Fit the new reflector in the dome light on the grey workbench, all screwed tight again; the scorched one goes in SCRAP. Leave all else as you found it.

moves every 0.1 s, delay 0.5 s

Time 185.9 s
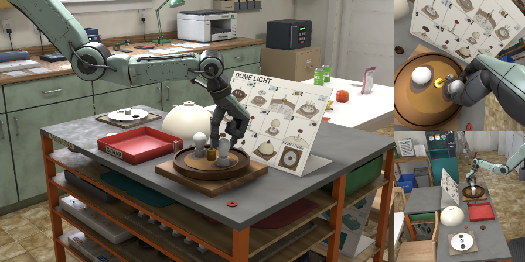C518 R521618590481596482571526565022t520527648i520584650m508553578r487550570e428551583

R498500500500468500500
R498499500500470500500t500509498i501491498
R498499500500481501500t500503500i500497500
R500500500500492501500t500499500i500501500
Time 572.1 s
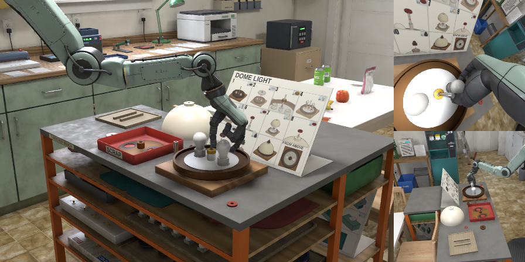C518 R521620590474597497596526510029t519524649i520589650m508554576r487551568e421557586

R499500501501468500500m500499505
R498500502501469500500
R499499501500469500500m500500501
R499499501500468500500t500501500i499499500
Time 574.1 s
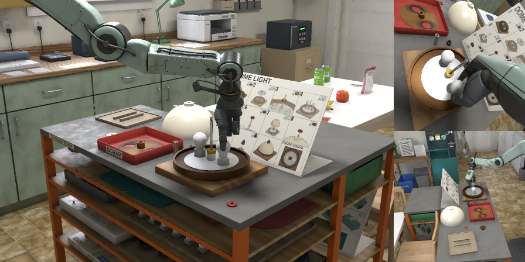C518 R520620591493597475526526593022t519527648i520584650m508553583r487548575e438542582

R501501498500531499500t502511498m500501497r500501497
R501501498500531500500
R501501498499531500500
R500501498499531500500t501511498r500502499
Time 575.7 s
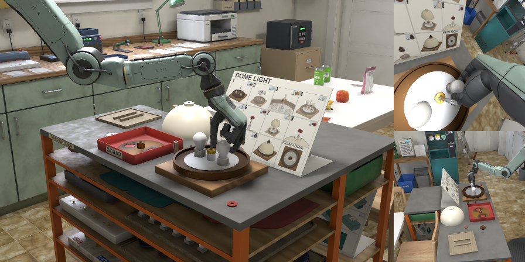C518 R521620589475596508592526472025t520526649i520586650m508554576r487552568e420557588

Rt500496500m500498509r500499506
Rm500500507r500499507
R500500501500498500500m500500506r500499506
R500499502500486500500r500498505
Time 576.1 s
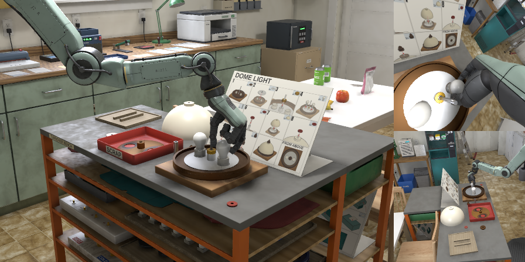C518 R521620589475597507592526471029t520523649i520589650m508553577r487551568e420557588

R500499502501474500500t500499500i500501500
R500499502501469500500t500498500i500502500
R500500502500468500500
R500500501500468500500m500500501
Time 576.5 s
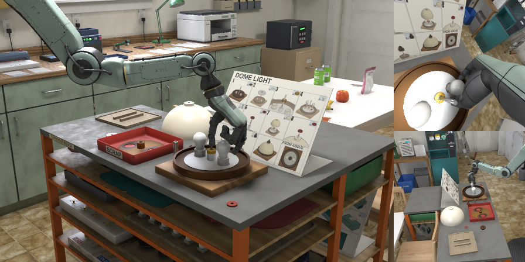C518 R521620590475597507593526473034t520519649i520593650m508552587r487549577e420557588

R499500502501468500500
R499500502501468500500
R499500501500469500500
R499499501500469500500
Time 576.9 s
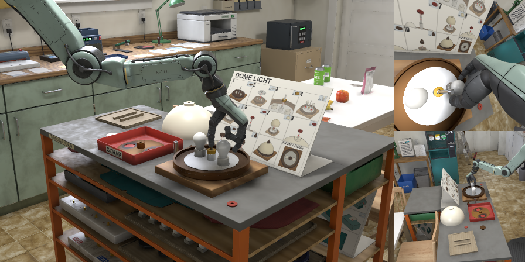C518 R521620590474597495595526515037t520518649i520595650m508552589r487548579e421556586

R498500502501468500500
R498500501501468500500
R498499501500469500500t500502500i500498500
R498499501500469500500t500505500i500495500m500500499
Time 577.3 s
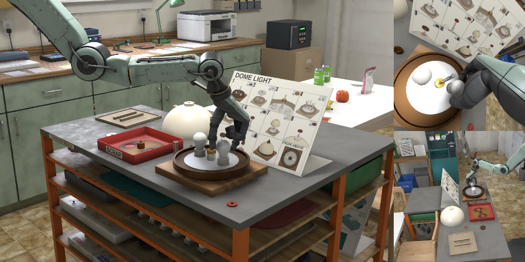C518 R520620590481597482573526564037t520517649i520595650m508552590r487548579e427552583

R498500500500468501500t500501500i500498500m500501500
R498500500500468501500
R498499500500471500500t500501500i500498500
R499499500500483500500t500505500i500494500
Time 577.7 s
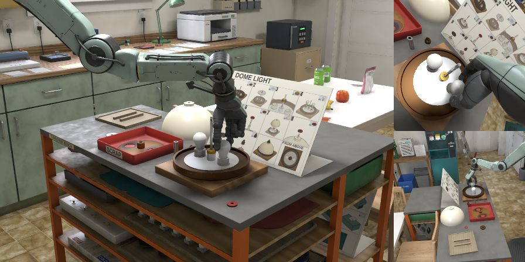C518 R520620591492597476534526591036t520518649i520594650m508552590r487548579e434546582

R499499501500494500500t499508500i500490500
Rt500510500i500494500
Rt500505500i501494500
Rt500501500i500496499
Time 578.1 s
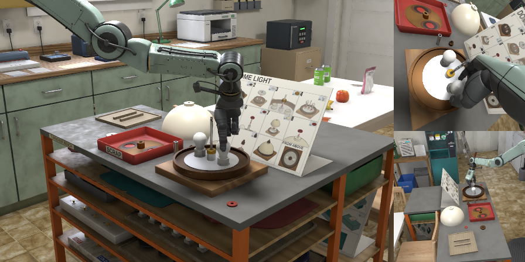C518 R520620590502597474493526596034t520519649i520592650m508553590r487548579e443536582

Rt501507498i502489497m500499497r500501498
Rt501514497i502483496m500499496r500500496
R500500500500503500500t502517496i503482495
R501500499500514500500i502482496m500500496r500500497
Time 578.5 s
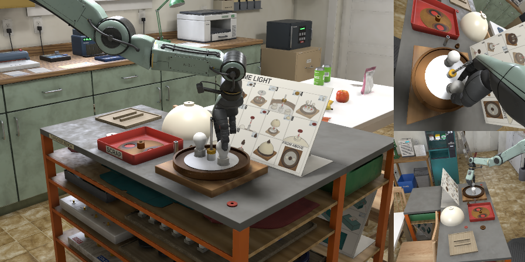C518 R520620591504597474488526596024t519526649i520585651m508553590r487548579e444535582

R502500499500526500500t502518496m500500496r500500497
R502500499500531500500m500500496r500500497
R502500499500532500500t502517497m500500496r500500497
R502500499500532500500m500500496r500501497
R502500499500532499500
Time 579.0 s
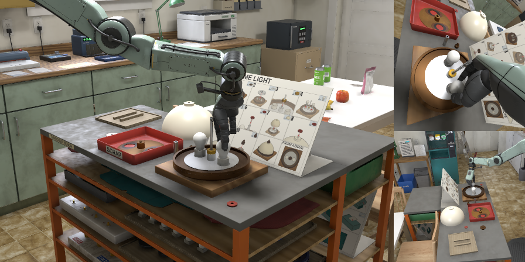C518 R520620591502597474493526596021t519527648i521582650m508552586r487548576e442537582

R501500498500532499500t502517496m500500497r500501497
R501500498500531500500
R501500498500531500500i503481495m500501498r500501498
R501500498499532500500
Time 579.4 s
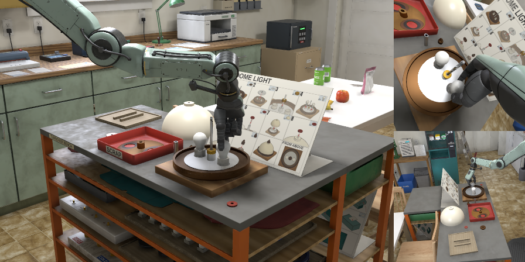C518 R520620591489597476538526589021t519527648i520583650m508552581r487549572e434546582

R501500498499532500500m500502498r500502499
R500500497500532500500
R500500497500533500500t507517497
R500500496499532500500
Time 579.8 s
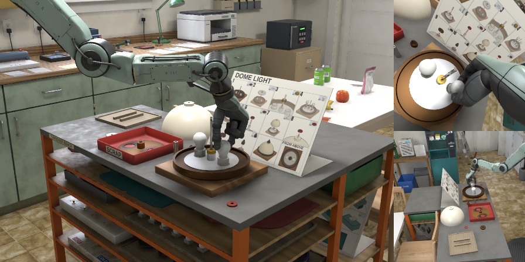C518 R521620590479597484575526560021t518527648i520583650m508552577r487550569e426552583

R499500496499532500500t509517497
R498500498499531500500
R498500500499519500500t511517497
hold
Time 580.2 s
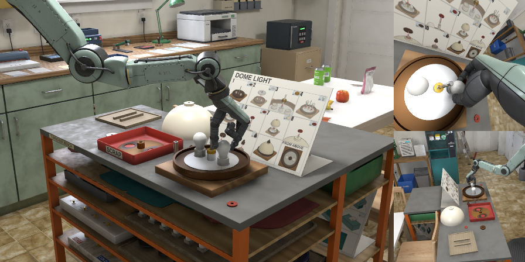C518 R521620591474597497595526518022t515528648i522583650m508554575r487552568e421556586

Rt513516497
hold
R500500500500500500500
hold
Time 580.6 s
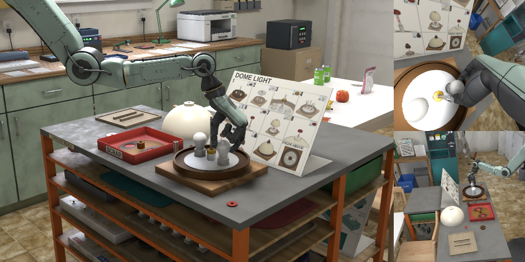C518 R521620589475597508593526474021t513528648i521582650m508554575r487552568e419558588

Rt512516497i501483496
hold
Rt510514497i501486497
Rt504506499i501494499
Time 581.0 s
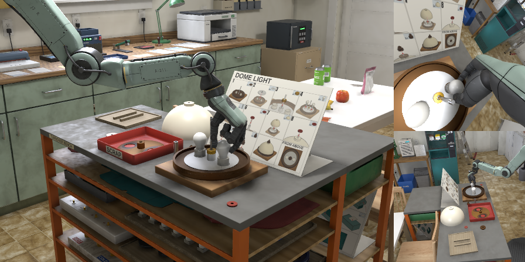C518 R521620588476597507593525472021t515528648i521582650m508554575r487552568e419558588

Rt500499500i501500500
Ri501501500
hold
Rt501500500i500501500
Rt501498500i500501500
R500500500t502494500i500506499m500499503r500499502
Rt503490500i499511499m500499507r500498506
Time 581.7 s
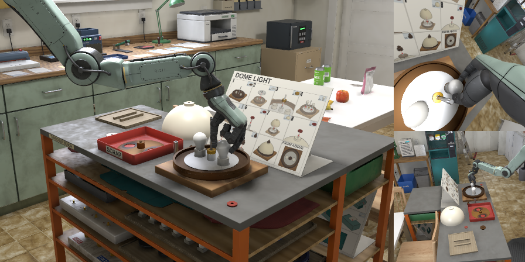C518 R521620588476597508593525472024t515526648i520583650m508554575r487552568e419558588

Rr500499506
Rt502496500i499506500m500500507r500499507
Rm500500507r500499506
Rr500498505
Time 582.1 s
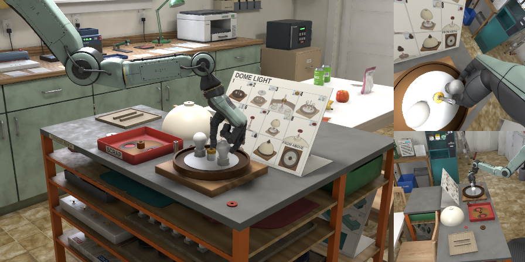C518 R521620589476597508593525472026t516525648i521585650m508554575r487552568e419558588

Rm499499504
hold
Ri500499500m500499502r500500501
Rm500500501
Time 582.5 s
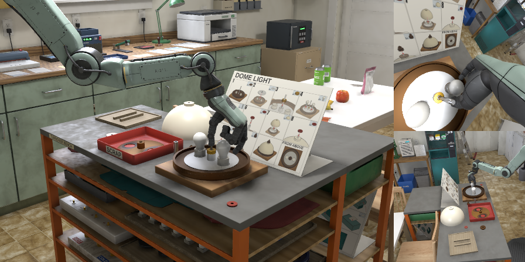C518 R521620589476597508593525472039t519517648i520595649m508553584r487550575e419558588

R500499500
R499487502t500504500i500496500
R498472504t500508500i500493500
R489466503t500511500i500490500
R478466502501498499500t500510500i501489500
R466475501502496497500t500499500i500499500
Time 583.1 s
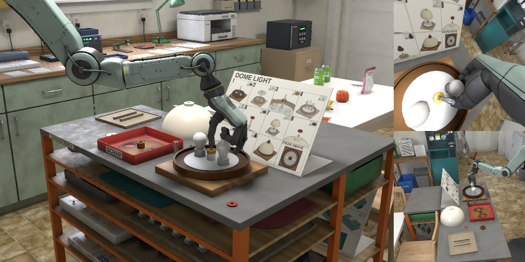C518 R521620589476597508593525472038t519517648i519595650m508552590r487548580e419558588

R455491501502495496500t501505499i501494499m500500498r500500498
R449505505502494495500t500499500i500499500m500501500r499500500
R448511512503493494500t500503500i500497500m500500501r500500501
R453514522503492494500t500502501i500498501m500500501r500500501
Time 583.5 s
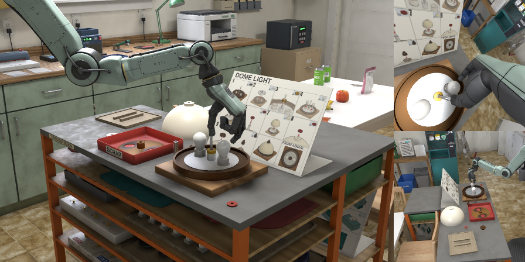C518 R516606590477597508593524473023t519527648i520586650m508552590r487548580e415560588

R463515534503492494500t500500501i500501500
R473515543503492494500t500506499i500494499m500500499r500500498
R483514549503493494500t500501500i500499500m500500501r500500499
R490517549503494494500t500503499i500498500m501500500
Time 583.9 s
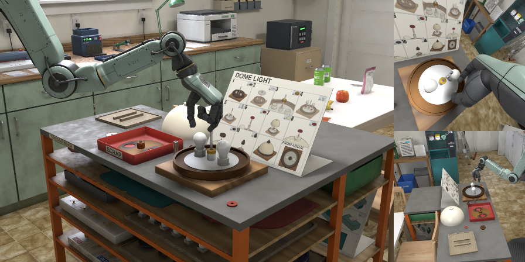C518 R498605591485598509597517481020t520528648i521583649m508553589r486548579e391570588

R493523545503495495500t501508499i501493499m500500498r500500498
R495529534502496496500t500499500i500501500m500501500r500500501
R497530517t500502500i500497500m499500500r500500501
R499525505t499496501i499505501
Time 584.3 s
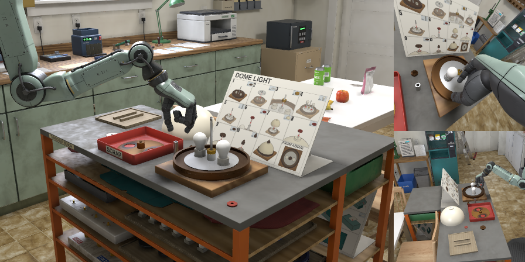C518 R484611608494599511600507493016t520531648i521580649m508552589r486548579e373574589

R500512501m500500501
R500503500501500500500
hold
hold
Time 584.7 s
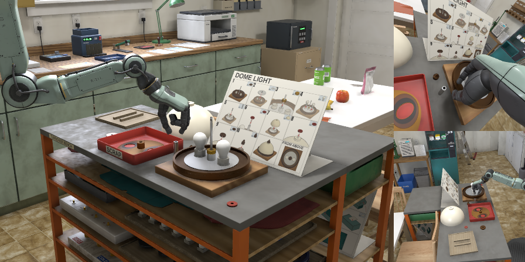C518 R481623625500599513600500500013t520534648i521578650m508553589r486548579e369574589

hold
hold
hold
R500508507
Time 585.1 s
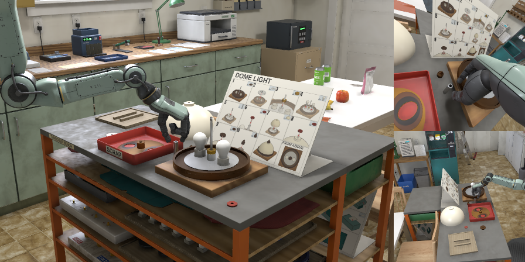C518 R481626626500599514600500500015t520532649i521581650m508553590r486548579e368574589

R500517513
R500520511
R500518507
R500510503
hold
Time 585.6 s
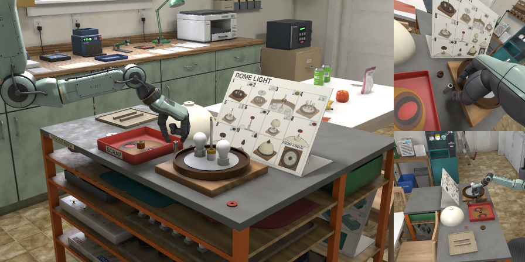C518 R481629628500599514600500500016t520532649i520581650m508553590r486548579e369574589

hold
Rt500502500i500498500
Rt500506500i500495500
R500501500
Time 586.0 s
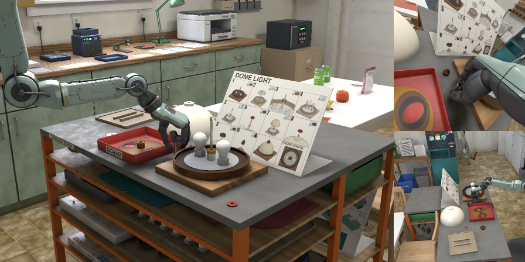C518 R481635630500599514600500500016t520532649i520581650m508553590r486548579e370574590

Rt500505500i501495500
Rt500504500i501495500
Rt500504500i501495500
Rt499504500i500495500
Rt499500500i500499500
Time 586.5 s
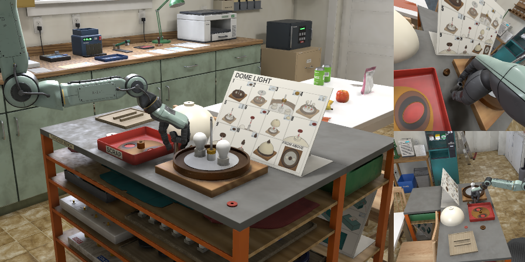C518 R481635630500599514600500500011t520535649i521578650m508553590r486548579e370574590

Rt500505498i500495498m500500499r500500499
Rt501510496i501490496m500499496r500500497
Rt502514495i502487495r500500496
Rm500500496
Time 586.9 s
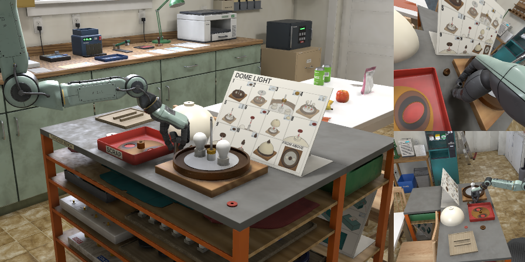C518 R481635630500599514600500500003t519540649i521572651m508553590r486548579e370574590

Rm500500496r500500497
Rm500500496r500500497
Rm500500496r500500497
R500497500t500512497m500500496r500501497
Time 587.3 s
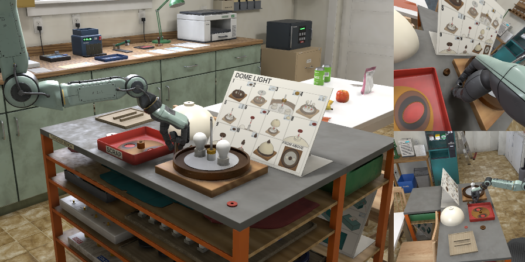C518 R481635630500599514600500500001t520542648i521571649m508552586r486548576e370574590

R500484500m500500496r500501497
R502470498
R507460493500498500500m500500497r500501497
R512455487500495500500
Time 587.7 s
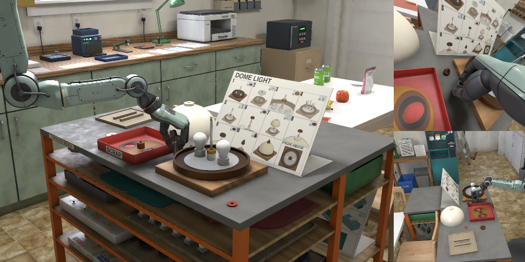C518 R481635630500599514600500500001t520542648i521571649m508553582r487548573e370574590

R519457480500492501500m500501498r500501498
R525461474500489501500
R528464472500488500500m500501499r500502499
R529465471500489500500
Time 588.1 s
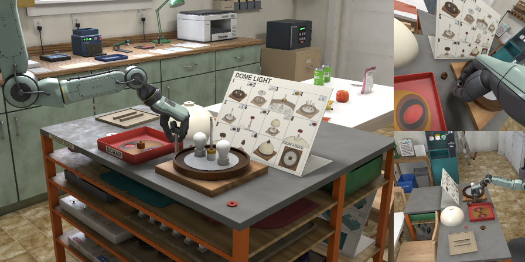C518 R483621628500599514600499502001t520542648i521571649m508553578r486550569e370574590

R528465471499489500500
R527465471499489500500
R527466471500489501500
R527469472500490501500
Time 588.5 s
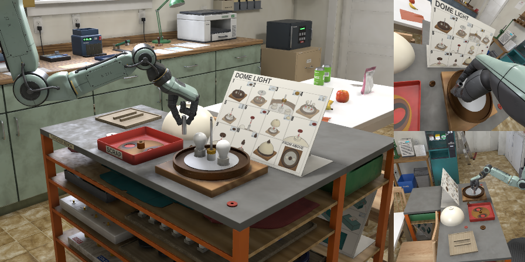C518 R492606618498599514599500516001t520542648i521571649m508554576r486551568e382573590

R521480478500492500500
R513493486500495500500
R506499493
hold
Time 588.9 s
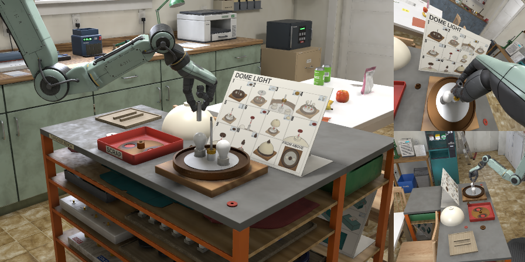C518 R505590606495599513594500533002t520542648i521571649m508554576r486552567e401567586

hold
hold
hold
hold
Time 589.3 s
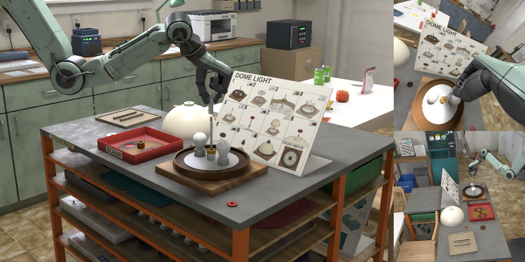C518 R511585598494599513591500541002t520542648i521571649m508554576r486552567e410563582

R500500500500499500500
hold
hold
hold
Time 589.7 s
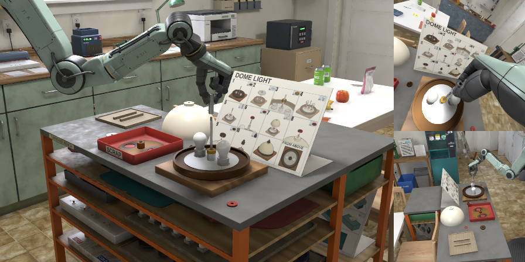C518 R511585598494599513591500541002t520542648i521571649m508554576r486552567e410563582

R500502500
R500504500
R500505501
R500505501
R500505500
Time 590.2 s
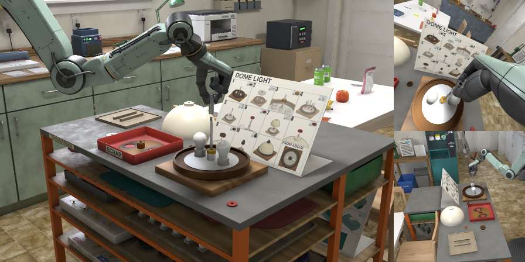C518 R511585598494599513591500542002t520542648i521571649m508554576r486552567e410563582

R500504500
R500504500
R499505500
hold
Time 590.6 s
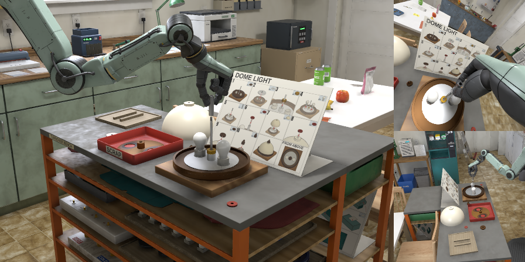C518 R511588599494599513591500542002t520542648i521571649m508554576r486552567e410563582

hold
hold
R500511500
R500522500
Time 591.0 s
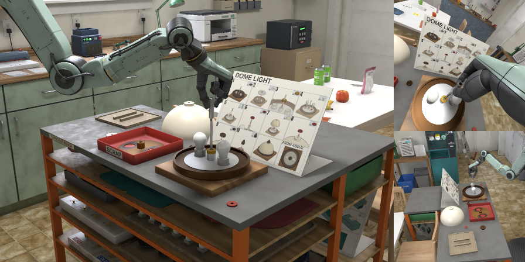C518 R511589599494599513591500542002t520542648i521571649m508554576r486552567e409563583

R500527500
R501528500
R500529500
R499529500
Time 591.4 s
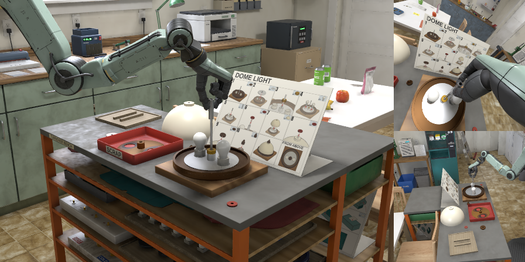C518 R511593599494599513591500542002t520542648i521571649m508554576r486552567e408564583

R499526500
R500521500
R500511500
R500503500
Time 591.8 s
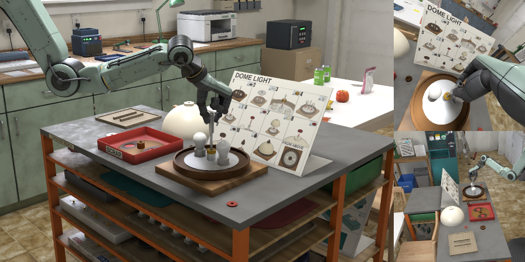C518 R511604599493599513591501542002t520542648i521571649m508554576r486552567e406565583

hold
hold
hold
R500501500
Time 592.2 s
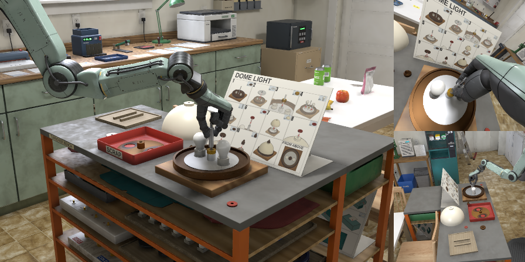C518 R511613599494599513591500542002t520542648i521571649m508554576r486552567e404566583

R500503500
R500504500
R500503500
R500502500
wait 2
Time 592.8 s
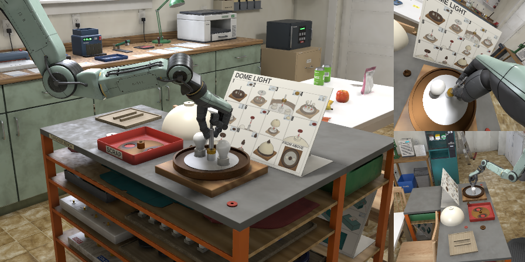C518 R511614598494599513591500542002t520542648i521571649m508554576r486552567e404566583

Rt500506498i501494498
Rt500499500i500499500
Ri500501500
hold
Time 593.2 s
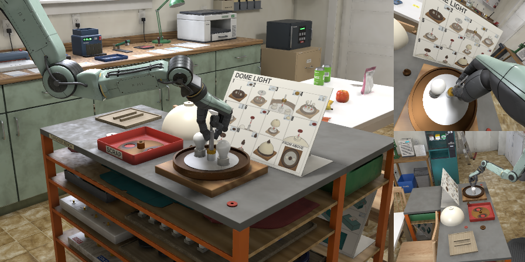C518 R511615598494599513591500542002t520542648i521571649m508554576r486552567e404566583

Rt500499500i500501500
Ri500501500
Rt500495500i499505500m500500501r500500501
Rt500492500i499509500m500501504r500498505
Ri499507500m500500506r500499506
Rm500499509r500499506
Rr500499506
Rm499501504r500498505
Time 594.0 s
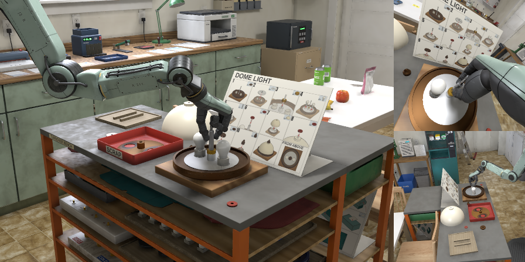C518 R511615598494599513591500542008t520537648i521575650m508554577r486552568e404566583

Rm499500503r500498505
hold
Rm500500502
Rm500500502
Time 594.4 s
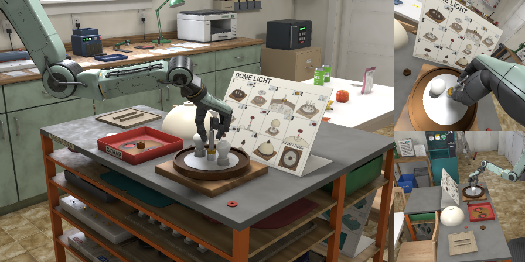C518 R511615598494599513591500542016t520532648i520581650m508553586r487550576e404566583

hold
R500493500
R500481500
R500470500
R500462500
R500463500
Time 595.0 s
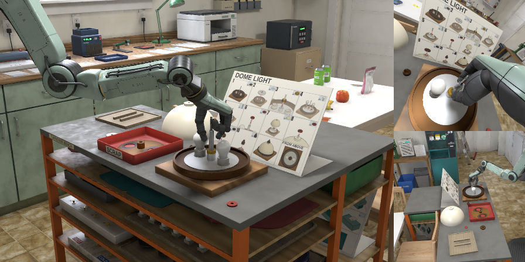C518 R511615598494599513591500542017t520531648i520581650m508553588r487548580e404566583

R500471500
R500482500
R500492500
hold
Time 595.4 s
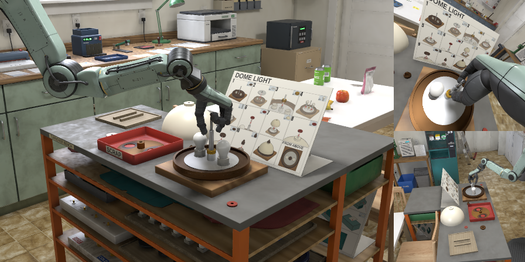C518 R511603598494599513591500541016t520531648i520581650m508553589r487548580e405565583

hold
hold
Rt499495501i499506502
Rt499482503i498521503
